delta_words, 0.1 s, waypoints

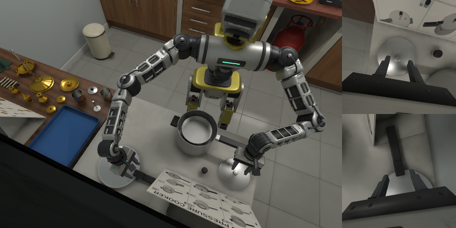R -158 860 208, 31 94 -14, -39 0 -92, 56. L 327 850 209, -11 96 -25, -92 0 39, 47. Base. Camera 941, 1 86 51, 100 -2 0

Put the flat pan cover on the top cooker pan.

R right 0 L right 1 down 27 away 1 tipaway 0 B499500500
